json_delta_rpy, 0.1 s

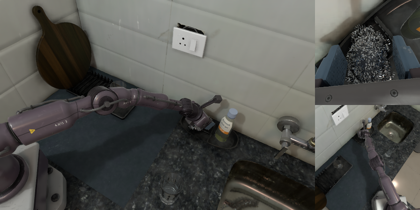R 678 146 56, 66 14 -74, 21 -98 0, 67. Camera 299 -318 749, 22 63 -75, 96 -27 6

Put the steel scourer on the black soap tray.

{"arm": {"position": {"x": -7.2, "y": -1.8, "z": 16.2}, "grip": 0.82}}
